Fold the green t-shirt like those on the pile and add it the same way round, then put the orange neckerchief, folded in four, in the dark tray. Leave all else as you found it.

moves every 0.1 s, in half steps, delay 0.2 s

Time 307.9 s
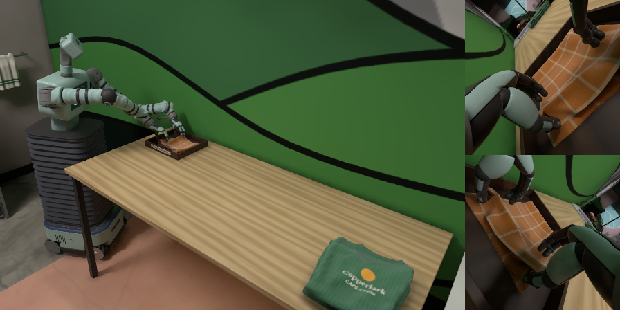C527 R401748772518598493591481464041t513512605i518566605m504566605e337666733 L424749795514598487428519567040t513487604i518434605m503434605e335723844

R491496504 L491498504501500502500
R491498504 L491498505
R493498503 L491498505
R493498503501500502500 L491498504
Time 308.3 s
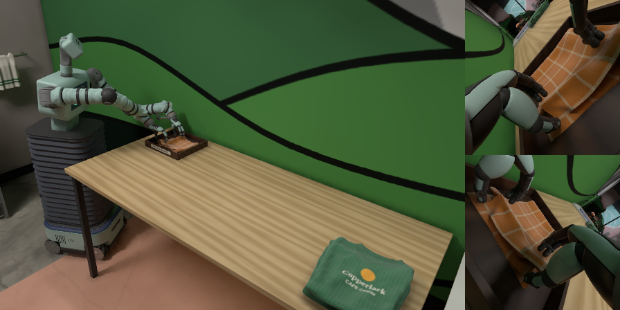C527 R400748773517598494592482464040t513513605i518566605m504566606e337665733 L422749796514598487428519567040t513487604i517435605m503434605e334724845

R491498504 L491496504503500501500
hold
L496496500
hold
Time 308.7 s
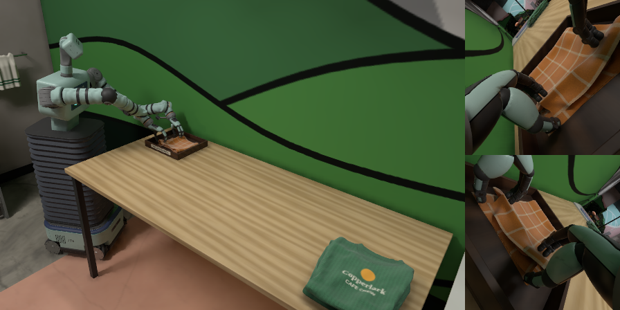C527 R398748775516598494592482464040t513513605i518566605m504566606e337665734 L421750797513598488428517567040t513487604i517435605m503434605e333725846

hold
R493498503501500502500 L491498505
R490498506501500504500 L485498510503500503500
R488496507502500506500 L481498512504500505500
R488496507503500507500 L483496511504500505500
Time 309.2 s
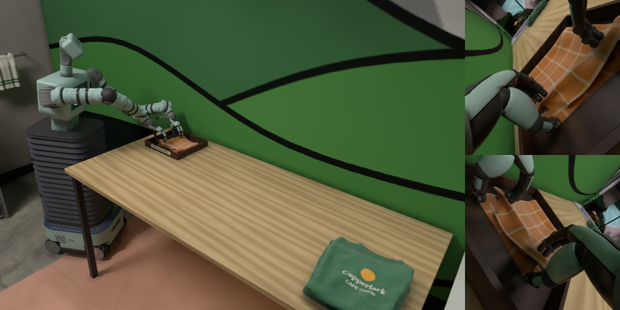C527 R398749775516599494592483464040t513513605i518566605m504566606e337665734 L420750798513598488428517567040t513487604i517434605m503434605e333725847

R488490507502500506500 L484488508504500505500
R490482506502500506500 L486480508506500504500
R491476504502500506500 L490472506504500505500
R494470500501500504500 L493464503503502503500
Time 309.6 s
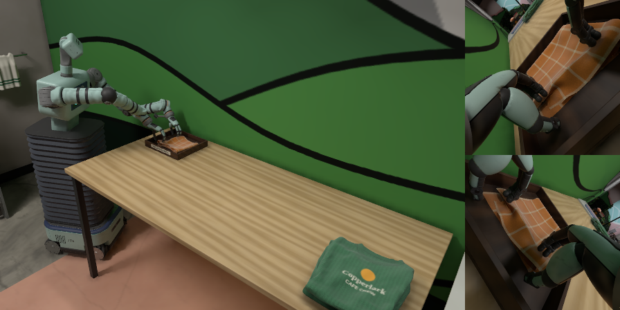C527 R395748777511599496593488464040t513513605i518566605m504566606e337664734 L416749801509599492427512568040t513487604i517434605m503434605e332726849

R497466499501500504500 L496462500503502503500
R497466499 L497464497
R499464496501500502500 L496464495501500504500
R498462494501498504500 L496460495
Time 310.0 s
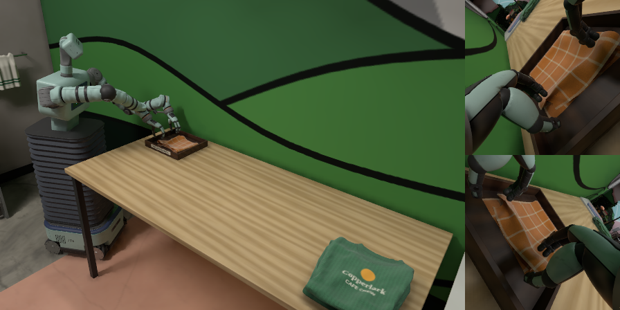C527 R394742778508600497593492464040t513513605i518566605m504566606e337660733 L415743802506600494428509569040t513487604i517434605m503434605e334724849

R497462493 L496460495503502501500
R497462493501500502500 L496460495503502501500
R498462494501500504500 L496460495503500503500
R500462494501498504500 L496460495
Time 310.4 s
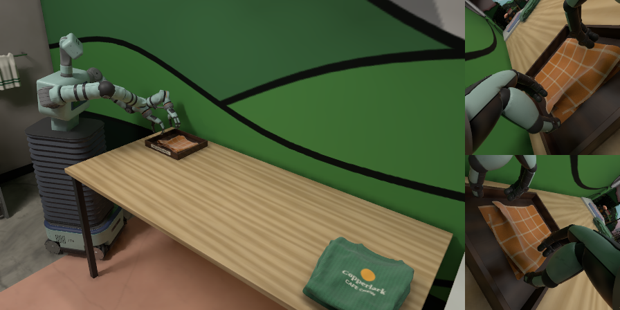C527 R394734777506600498593494465040t513513605i518566605m504566606e336653730 L415734801505600496428506569040t513487604i517434605m503434605e338720849

R497464493 L496460495503502501500e515482488
R497462493501500502500 L495462493
R499462492501500502500 L497464493501502502500
R499466492501498502500 L498464494
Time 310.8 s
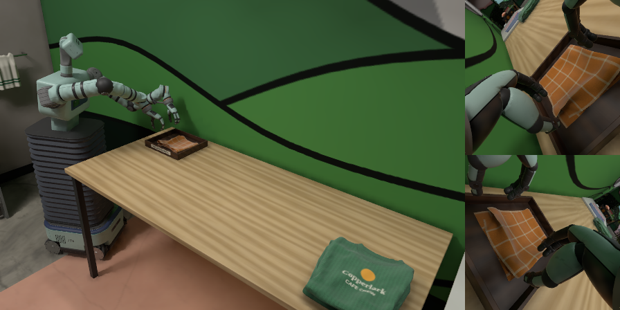C527 R394727776504600499594496466040t513513605i518566605m504566606e336649728 L415727801503600497428504570040t513487604i517434605m503434605e340717848

R499468492 L498464494503500501500
R497468493501500502500 L499466492503500501500
R497470493501500502500 L499470492
R498472494501500502500 L497472493501502502500
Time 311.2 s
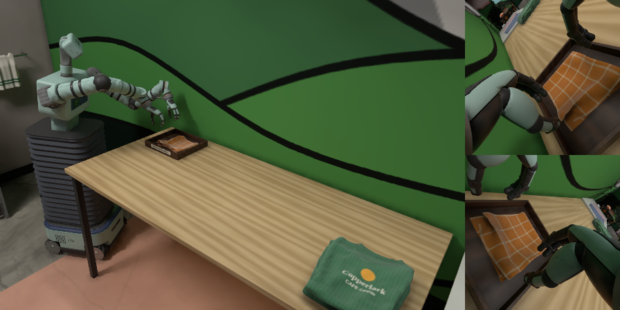C527 R395720774503600499594497466040t513513605i518566605m504566606e334644725 L414720799502600498429502570040t513487604i517434605m503434605e343713846

R498474494 L497474493
R499476492501498502500 L500476494
R500480494 L498480494502500499500
R499482496e501504491 L498482494
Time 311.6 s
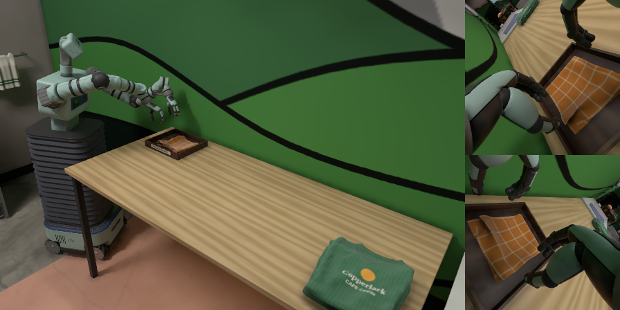C527 R395714773501600500594499466040t513513605i518566605m504566606e333640723 L415713798501600499430501571040t513487604i517434605m503434605e346709845

Re503508497
hold
hold
hold
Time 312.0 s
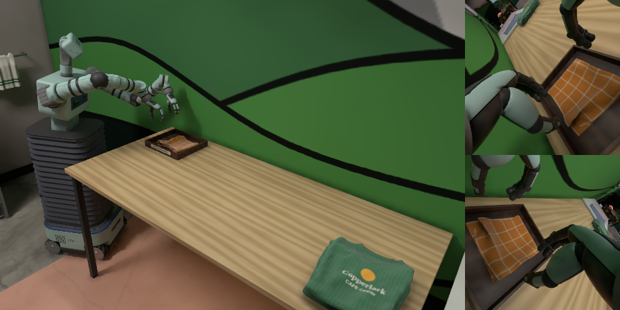C527 R395711772500600500594500467040t513513605i518566605m504566606e333640722 L415711797501600500430501571040t513487604i517434605m503434605e347707844

R487492494t500497500i500502500m500503500 L489492498t500503500i500497500m500497500
R477488490t500492500i500508500m500508500 L479488495t500508500i500492500m500492500
R470486488t500486500i500513500m500513500 L474486495t500513500i500487500m500487500
R467486487t500483500i500516500m500516500 L472484494t500517500i500484500m500484500
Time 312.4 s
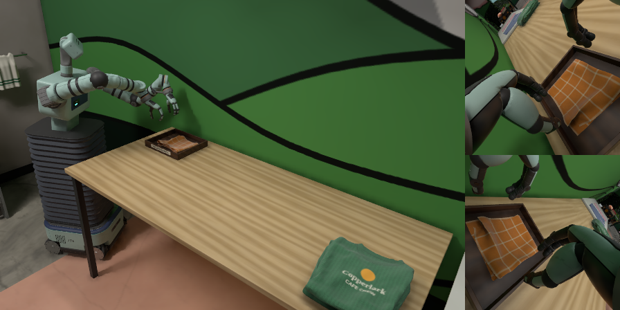C527 R393710772500600500594500467043t513512605i518567605m504567606e332640721 L414710797501600500430501571043t513488604i517433605m503433605e347708844

R464484486t500483498i500515499m500516499 L470482494498500501500t500517499i500485499m500484500
R463482487499500498500i500510499 L468482495i500490499
R458482486 L466482494e494508496
R456482485m500502500 L466482494499500498500
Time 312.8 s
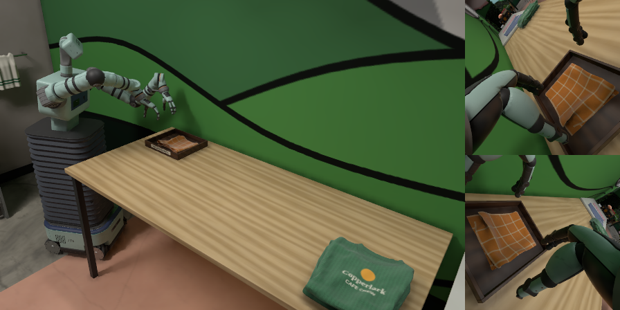C527 R385707769502600500594498467081t513491604i518588605m504587605e329634716 L407707796501600499429501571081t512509604i518412605m503412605e345710846

R455480483 L463480493
R457480482498502501500 L463480493
R457480484 L464480495
R458482486500500500500 L466480494
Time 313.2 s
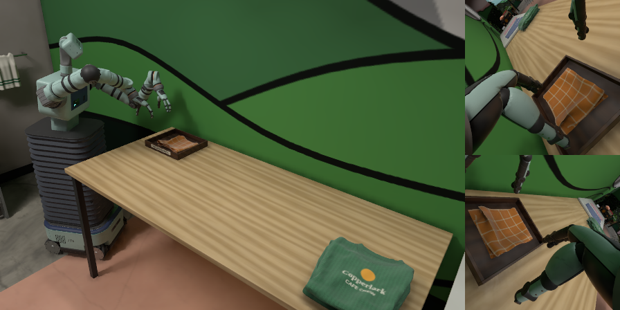C527 R376703765502600499594498467081t513489603i518589604m503589605e325628711 L399703794502600499429503571081t512511603i517412605m503411605e344711846

R458482486 L466482494498500501500
R460482485 L468482495
R463482487497500499500 L470482494500502500500
R468486489 L472484494
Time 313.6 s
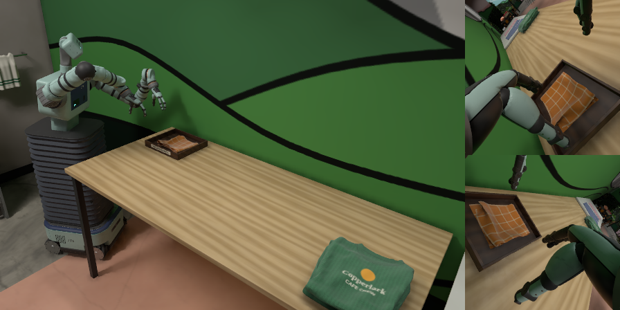C527 R368700763503600500594497467081t513489603i518589604m503589605e322625707 L393700794502600498429503571081t512511603i517412605m503411605e344711848

R472488489 L475486497e500500500
R476488492 L480488497498500501500e499502498
R485492495
R493496498500500500500 L496496500500500500500
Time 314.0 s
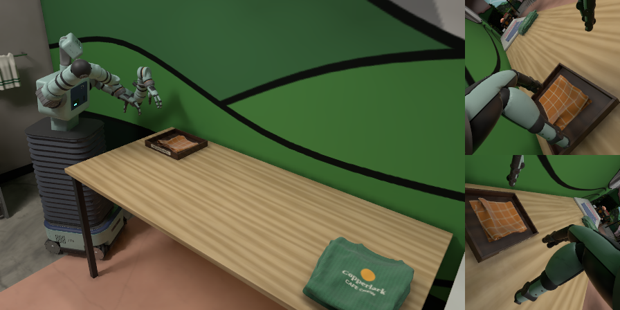C527 R361698760504600499594496467081t513489603i518589604m503589605e319621705 L387698793503600498430503571081t512511603i517412605m503411605e345710850

hold
hold
hold
hold
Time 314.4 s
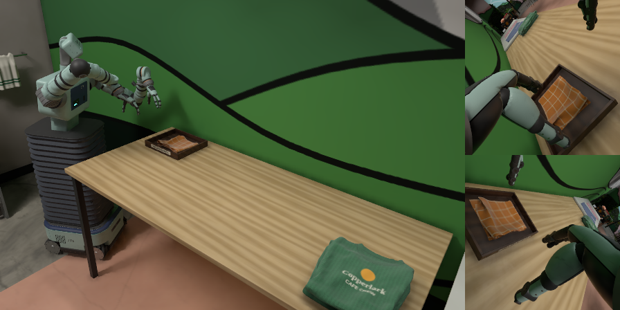C527 R360697760504600499594496467081t513489603i518589604m503589605e318621704 L387697792503600497430504571081t512511603i517412605m503411605e345710850

R498498501
hold
R498496501
R498496501
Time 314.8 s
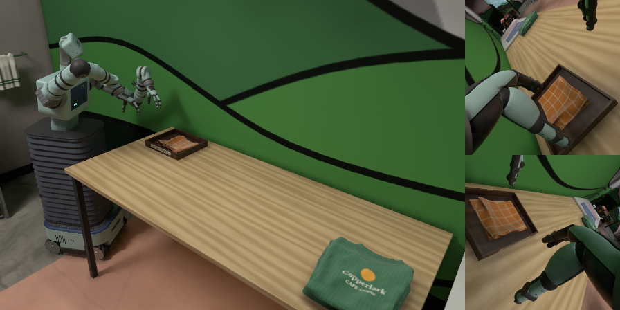C527 R360697760504600499594496467081t513489603i518589604m503589605e318621704 L387697792503600497430504571081t512511603i517412605m503411605e345710850

hold
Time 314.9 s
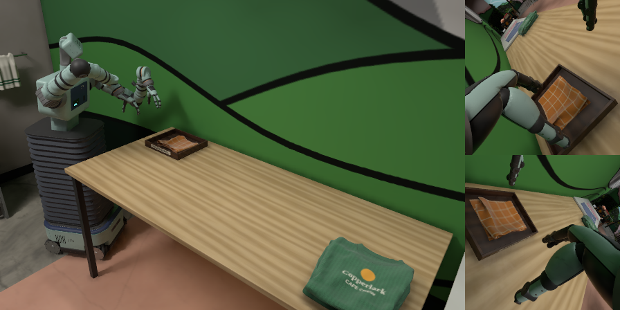C527 R360697760503600499594496467081t513489603i518589604m503589605e318621704 L387697792503600497430504571081t512511603i517412605m503411605e345710850

hold
hold
hold
hold
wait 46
done
